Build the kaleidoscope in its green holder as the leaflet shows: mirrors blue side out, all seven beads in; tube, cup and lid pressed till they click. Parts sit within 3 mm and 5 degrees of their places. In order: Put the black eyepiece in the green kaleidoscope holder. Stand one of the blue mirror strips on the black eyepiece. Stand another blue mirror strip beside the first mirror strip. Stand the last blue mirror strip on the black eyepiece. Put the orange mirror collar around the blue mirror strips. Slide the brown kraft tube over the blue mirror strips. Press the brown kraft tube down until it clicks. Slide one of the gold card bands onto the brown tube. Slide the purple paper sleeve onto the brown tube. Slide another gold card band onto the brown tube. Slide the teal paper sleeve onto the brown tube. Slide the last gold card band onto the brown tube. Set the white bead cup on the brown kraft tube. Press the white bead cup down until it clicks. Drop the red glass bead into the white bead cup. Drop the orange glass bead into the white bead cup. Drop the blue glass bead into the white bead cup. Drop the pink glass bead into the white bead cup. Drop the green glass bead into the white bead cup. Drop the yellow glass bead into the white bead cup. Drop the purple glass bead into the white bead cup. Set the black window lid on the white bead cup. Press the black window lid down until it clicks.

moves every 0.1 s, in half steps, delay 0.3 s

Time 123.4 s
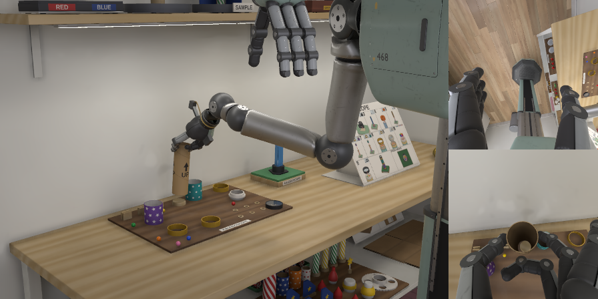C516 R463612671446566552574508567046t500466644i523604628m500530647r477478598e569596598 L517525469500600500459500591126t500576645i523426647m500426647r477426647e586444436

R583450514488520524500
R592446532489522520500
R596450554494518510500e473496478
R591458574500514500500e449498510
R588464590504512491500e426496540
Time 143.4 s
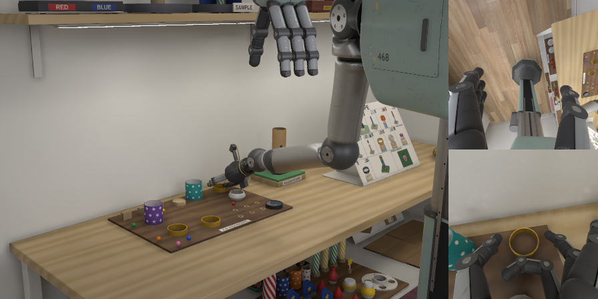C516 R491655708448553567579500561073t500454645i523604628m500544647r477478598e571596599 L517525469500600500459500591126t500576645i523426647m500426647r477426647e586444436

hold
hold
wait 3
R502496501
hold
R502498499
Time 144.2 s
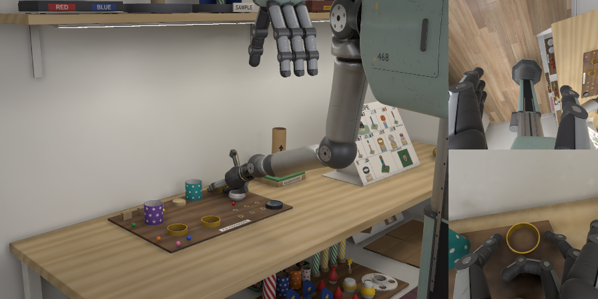C516 R491659708448553567579500561073t500454645i523604628m500544647r477478598e570596600 L517525469500600500459500591126t500576645i523426647m500426647r477426647e586444436

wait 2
Rt500507500m500496500
hold
Rt500507500m500496500
Rt500505500m500496500
Rm500496500
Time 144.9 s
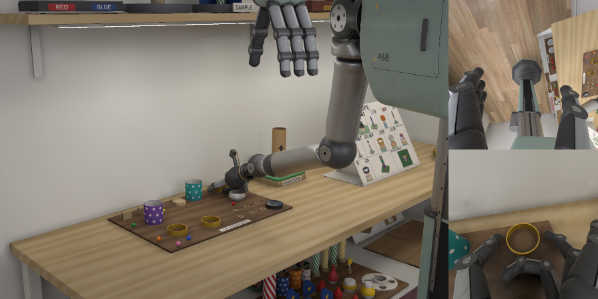C516 R491659708448553567579500561071t500455645i523604628m500544647r477478598e570596600 L517525469500600500459500591126t500576645i523426647m500426647r477426647e586444436

Rm500496500
Rm500496500
Rm500496500
Rm500496500
Rm500496500
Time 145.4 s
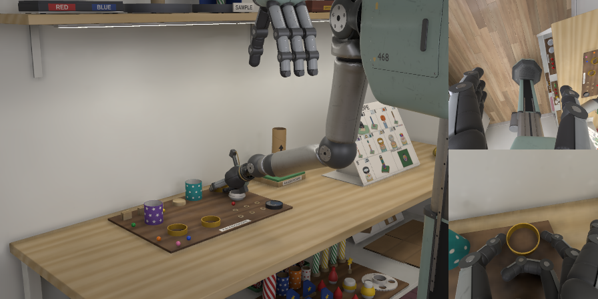C516 R491659708448553567579500561058t500462645i523604628m500538647r477478598e570596600 L517525469500600500459500591126t500576645i523426647m500426647r477426647e586444436

Rm500496500
Rm500496499
R502494499t500501499m500496499
R504472501502500499500
R511446503m500496499
R530422512506500500500t500503499
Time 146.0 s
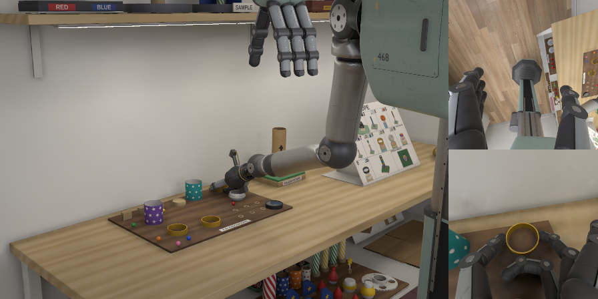C516 R491659708448553567579500561054t500462645i523604628m500533647r477478598e570596600 L517525469500600500459500591126t500576645i523426647m500426647r477426647e586444436

R552406521511500501500t500503500
R561400526513500503500e553498497
R564398530513500503500
R564400530513500501500
R565400532513500501500
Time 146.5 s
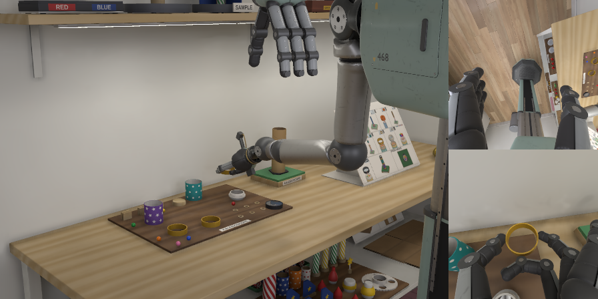C516 R499641712448549570579496561052t500462644i523604628m500532646r477478598e577597597 L517525468500600500459500591126t500576645i523426647m500426647r477426647e586444436

R567408537510500499500
R575416545508500498500
R583434558503500495500
R588450571497500490500
R590470575492500488500
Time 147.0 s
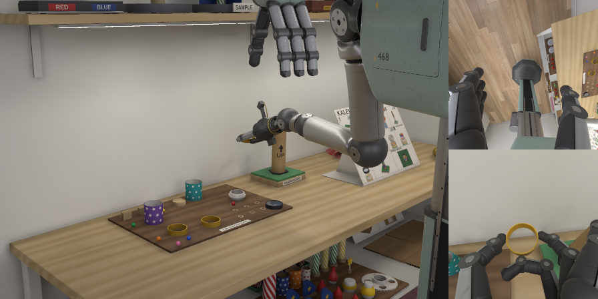C516 R517614721448541575579489560052t500462645i523604628m500532646r477478598e590595600 L517525468500600500459500591126t500576645i523426647m500426647r477426647e586444437

R588484577490500486500
R567502560491500490500
R544512538494502493500
R523510516
R509500504499500498500
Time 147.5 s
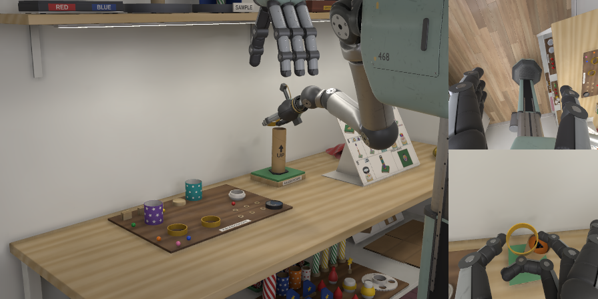C516 R540605741453550573578485561052t500462645i523604628m500532646r477478598e601587617 L517525469500600500459500591126t500576645i523426647m500426647r477426647e586444436

hold
R502498499
R502500499
hold
hold
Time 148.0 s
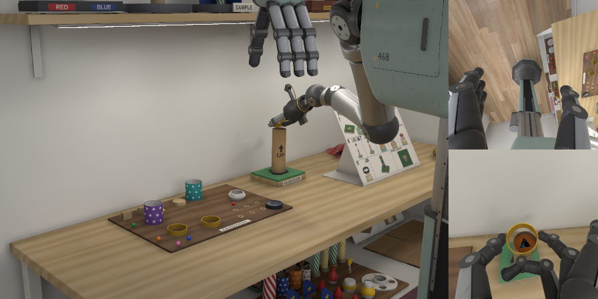C516 R544607744455552572578484561052t500462645i523604628m500532646r477478598e603585622 L517525468500600500459500591126t500576645i523426647m500426647r477426647e586444436

hold
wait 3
R504500499
hold
hold
hold
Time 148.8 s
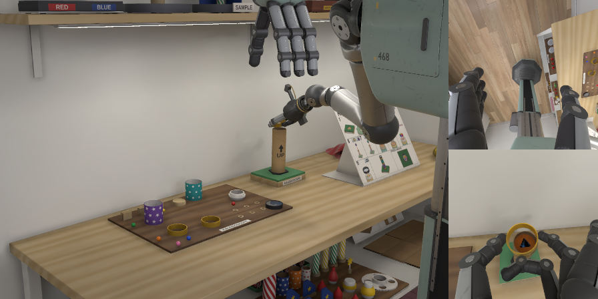C516 R544608744455552572578484561051t500462645i523604628m500532646r477478598e603585622 L517525469500600500459500591126t500576645i523426647m500426647r477426647e586444436

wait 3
R503508503505500495500
R504516507507500490500
R506512507506500492500
R510504506
R509502504496500507500
R507502502489500513500
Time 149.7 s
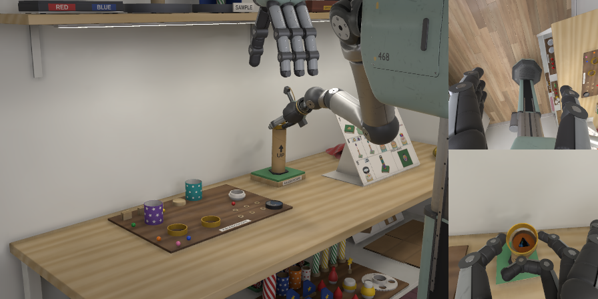C516 R544610745457552573577479560051t500462645i523604628m500532646r477478598e603585622 L517525469500600500459500591126t500576645i523426647m500426647r477426647e586444436

R504502501486500516500
R507502502488500516500
R504502501489500513500
R504504499491500511500
R504506499492500508500
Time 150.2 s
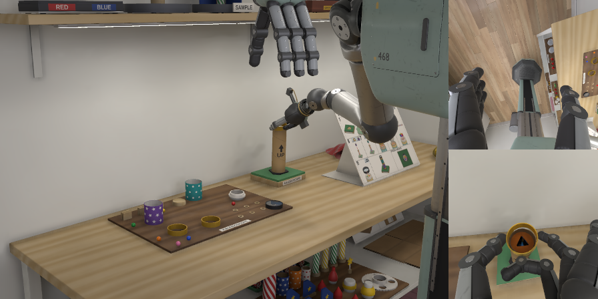C516 R545611746453553571578488561051t500462645i523604628m500532646r477478598e602584624 L517525469500600500459500591126t500576645i523426647m500426647r477426647e586444436

R504508499496500507500
R502510499497500505500
R502512499
R502506499
hold
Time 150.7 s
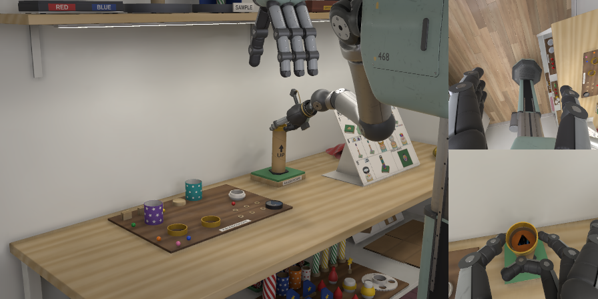C516 R546613746448553567579501561051t500462645i523604628m500532646r477478598e601584626 L517525468500600500459500591126t500576645i523426647m500426647r477426647e586444436

hold
hold
hold
hold
hold
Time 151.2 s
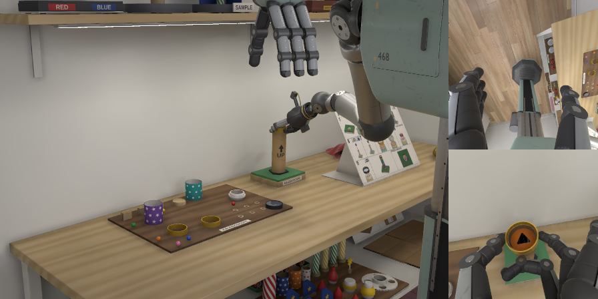C516 R546615746447553566579502561052t500462645i523604628m500532646r477478598e601584626 L517525469500600500459500591126t500576645i523426647m500426647r477426647e586444436

hold
Rt500500501m500503500
Rm500504500
hold
Rt500501500m500503500
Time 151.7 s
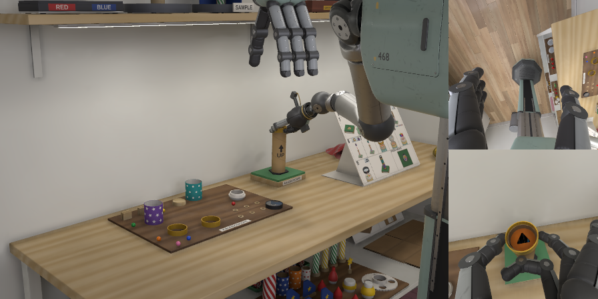C516 R546615746447553566579502561052t500462645i523604628m500532646r477478598e601584626 L517525469500600500459500591126t500576645i523426647m500426647r477426647e586444436

Rm500501500
hold
Rm500499500
hold
hold
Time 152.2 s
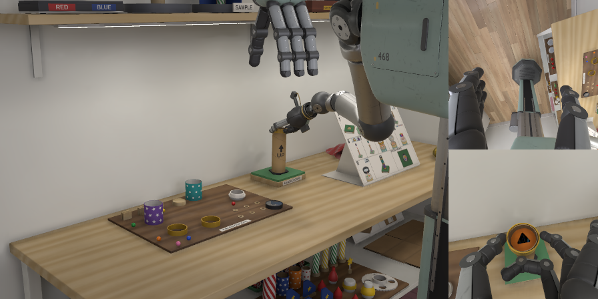C516 R546615746447553566579502561056t500462645i523604628m500536646r477478598e601584626 L517525469500600500459500591126t500576645i523426647m500426647r477426647e586444436

hold
Rt500500499
Rt500499499
hold
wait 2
R502526499t500501500
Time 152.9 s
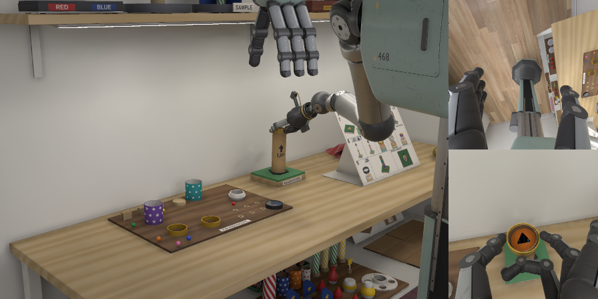C516 R546615746447553566579502561056t500462645i523604628m500536646r477478598e601584626 L517525469500600500459500591126t500576645i523426647m500426647r477426647e586444436

R502556501
R502574499
R502578499
R502582499
R502578501
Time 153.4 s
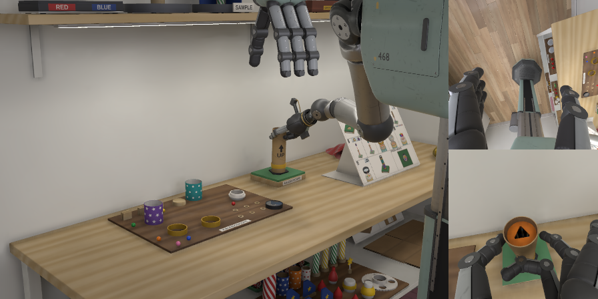C516 R546623746447553566579502561056t500462645i523604628m500536646r477478598e600584625 L517525468500600500459500591126t500576645i523426647m500426647r477426647e586444436

R504580499
R502574499
R504558499
R502536499
R502516499
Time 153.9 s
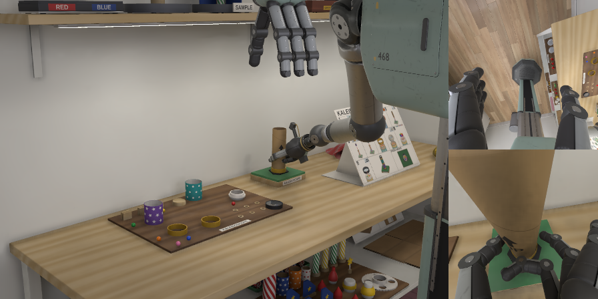C516 R546646746447553566579502562056t500462645i523604628m500536646r477478598e595585627 L517525469500600500459500591126t500576645i523426647m500426647r477426647e586444436

hold
Rt500501501
Rt500502501
R504498499
hold
